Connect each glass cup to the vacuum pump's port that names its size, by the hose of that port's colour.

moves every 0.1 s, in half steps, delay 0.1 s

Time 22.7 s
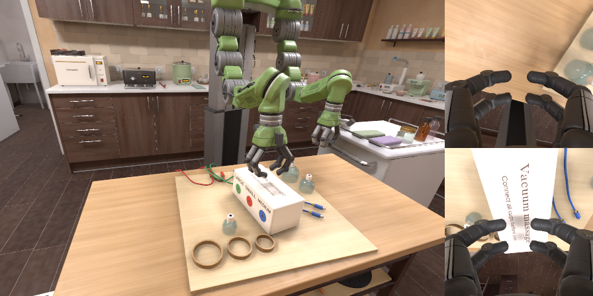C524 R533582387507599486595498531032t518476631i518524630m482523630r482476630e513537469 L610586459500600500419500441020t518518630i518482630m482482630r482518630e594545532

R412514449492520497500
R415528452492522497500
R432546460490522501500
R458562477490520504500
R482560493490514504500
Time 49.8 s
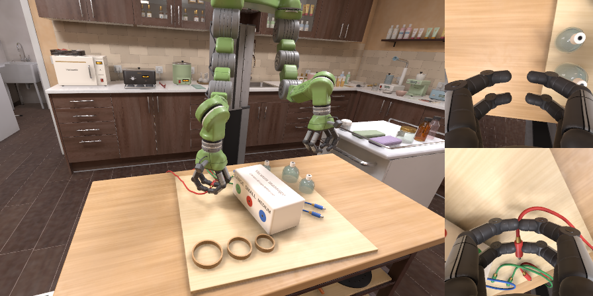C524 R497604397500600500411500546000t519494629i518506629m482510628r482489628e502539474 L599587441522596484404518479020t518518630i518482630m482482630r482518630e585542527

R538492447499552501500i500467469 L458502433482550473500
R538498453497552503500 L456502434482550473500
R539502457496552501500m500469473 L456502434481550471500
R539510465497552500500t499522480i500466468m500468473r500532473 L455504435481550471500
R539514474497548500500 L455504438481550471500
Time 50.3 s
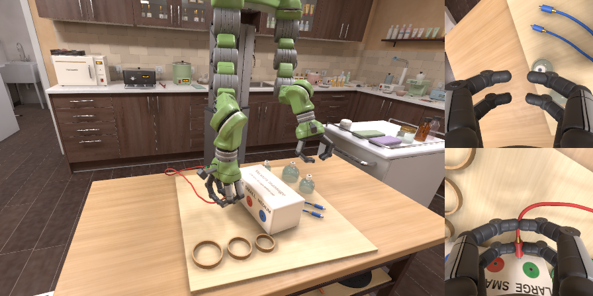C524 R506605384499600500440500580000t519494630i518506630m482510628r482489628e505533463 L589587423532586460410540514020t518518630i518482630m482482630r482518630e578540525

R530512488499536501500 L455504441479550473500
R520508498499522501500t501522481i500469470 L456506445479550473500
L456506448479550473500
L454506455479550473500
R500496506i500469468 L454508464477550473500
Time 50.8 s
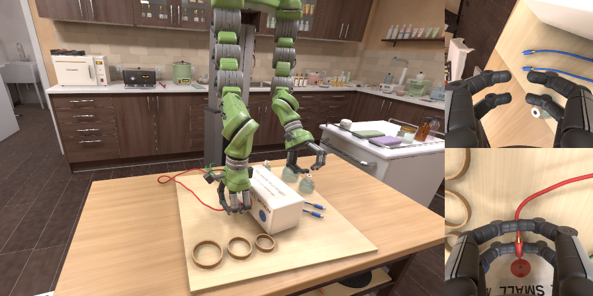C524 R512608381498600499460500592000t518495629i518504629m482510628r482489628e508529458 L575589405527567431441568543020t518518630i518482630m482482630r482518630e573539524

L453510471475550474500
Ri500468468 L452514482476550475500
L455516488478548477500
L468516495482538481500
L479512501489526488500
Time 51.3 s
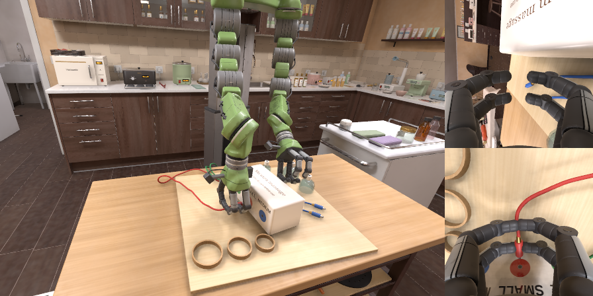C524 R512608381498600499460500592000t518495629i518504629m482510628r482489628e508529458 L562592398506548412477586545020t518518630i518482630m482482630r482518630e573541527

L491506503494514494500
L498500504
hold
hold
hold
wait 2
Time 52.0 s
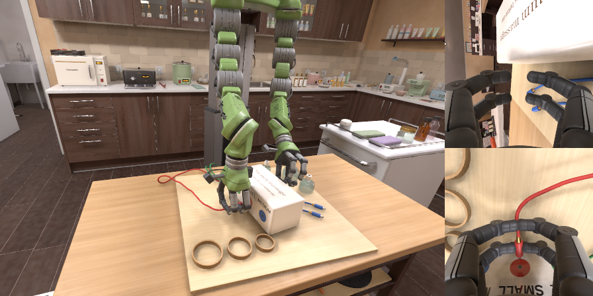C524 R512608381498600499460500592000t518495630i518504629m482510628r482489628e508529458 L561593398502546411482588545020t518518630i518482630m482482630r482518630e574541527

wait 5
R510496507 L494496500
R518496510500498500500 L486496497
R520496512 L487496498
R515496510500498500500t501524477i500466464m500467472r500533472 L493496498
R513498510 L496496501
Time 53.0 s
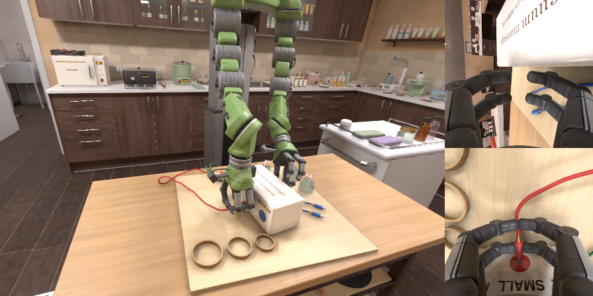C524 R515607382498600499459500591000t518494631i518506631m482510628r482489628e510530459 L559593397502546411482588545020t518518630i518482630m482482630r482518630e573539525

R514498512 L494498503
R517498512t500525477 L494498503
R522498515m500467471 L496496501
R528498518 L496494501
R531498518
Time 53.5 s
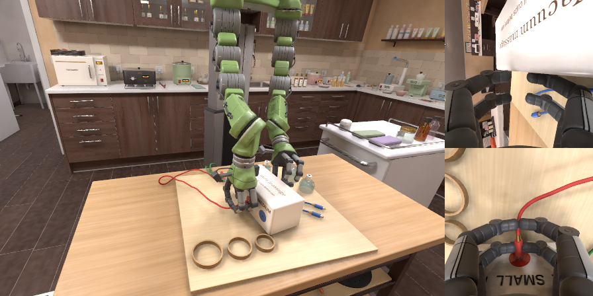C524 R517607384498600499459500591000t518493631i518507632m482510629r482489629e511532461 L558594396502546411482588545019t518517629i518482630m482482630r482518630e572538524

R528498518i500465463 L492490500
Lt500503503
Lt500503504
Lt500504505
Lt501505505
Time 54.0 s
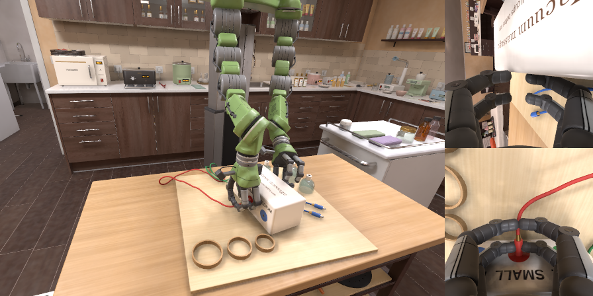C524 R519607385498600499459500591000t518493631i518507632m482510629r482489629e512532462 L558595397502546411482587545017t518515628i518482630m482482630r482518630e572538523

R514500509 L493486501t501506505
R508500506 L496486501t501506506
R504500504 L498488504t500506505
R500500503 L503492506t500505505
R497500500 L513494507t500505504
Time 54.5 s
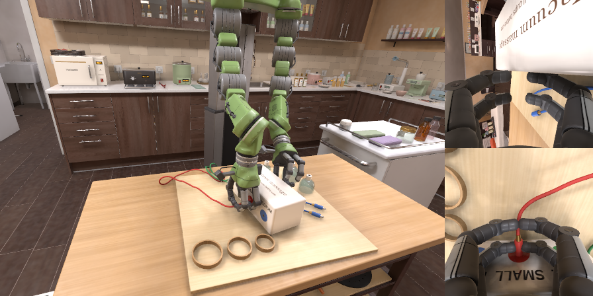C524 R519607384498600499459500591000t518493631i518507632m482510629r482489629e511531461 L558593397501546411482588545021t519519631i518482630m482482630r482518630e573539524

R496500501 L520496512t500503502
R496500501 L517498512t500498498
Lt500496496
hold
hold
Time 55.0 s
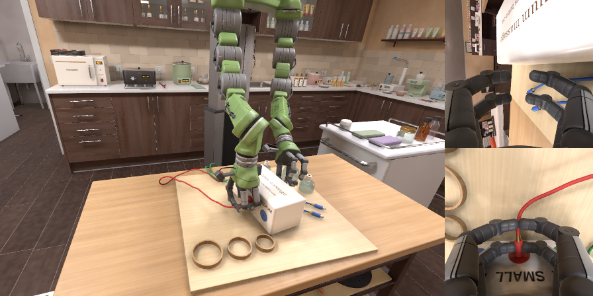C524 R519607384498600500458500591000t518493631i518507632m482510629r482489629e511531460 L561593398502546411482588545021t519519632i518482630m482482630r482518630e574541527

hold
hold
R500498503500500500500
hold
hold
hold
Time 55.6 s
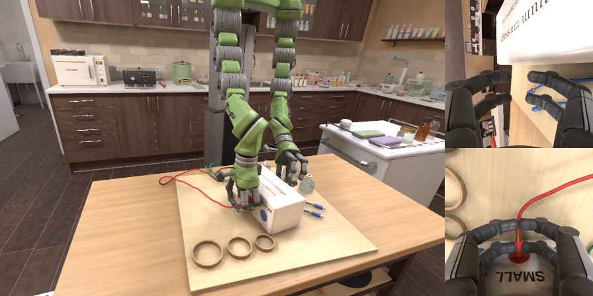C524 R519607384498600500458500591000t518493631i518507632m482510629r482489629e511531461 L561593398502546411482588545020t519519631i518482630m482482630r482518630e574541527

R500498503
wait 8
Rt500519483i500471473m500473479r500527479
Rt500504493i500490490m500490493r500511493
Rt500491499i500508498m500506501r500496501
Rt500489499i500512499m500509501r500493501
Rt500488501i500514501m500509502r500492502
Rt500494501i500509501m500507501r500493501
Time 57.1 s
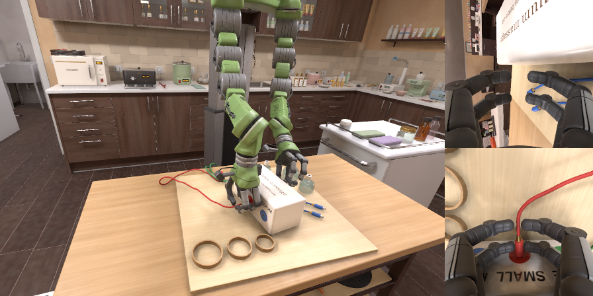C524 R519608384498600500458499591018t518483630i518516630m482517630r482484630e511531460 L561593398502546411482588545020t519519631i518482630m482482630r482518630e574541527

Rt500499500i500502500m500502500r500498500 L501496504
R500494506m500499500
R497488503
R490478501499502501500r500501500
R476458507499516501500
